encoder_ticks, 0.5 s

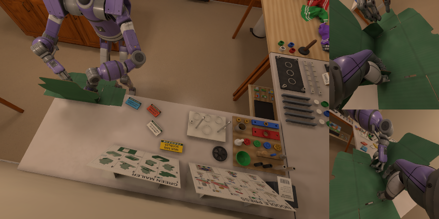R joints 42 35 -13 126 61 -70 -16, 460 -102 914, 20 25 -95, 57 76 32, 46, tips 15 18 124, 21 78 125, 4 81 125, -12 83 122. L joints 84 34 -61 96 66 -76 -21, 519 86 847, 0 25 -97, -33 91 24, 19, tips 14 -40 123, 21 -53 121, 5 -95 124, -12 -72 122. Torso joints 406. Base. Camera 987 593 1826, -42 -2 -91, -16 99 5
2524,2451,1901,3478,2746,1256,1866,46,15,18,124,21,78,125,4,81,125,-12,83,122,2999,2435,1357,3135,2799,1178,1815,19,14,-40,123,21,-53,121,5,-95,124,-12,-72,122,406,0,0,2048

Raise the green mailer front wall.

2334,2393,1934,3453,3081,1380,1422,55,15,11,125,21,82,125,4,82,125,-12,83,122,2999,2426,1341,3113,2791,1163,1813,4,18,-56,117,20,-41,114,3,-96,127,-12,-72,122,406,0,0,2048
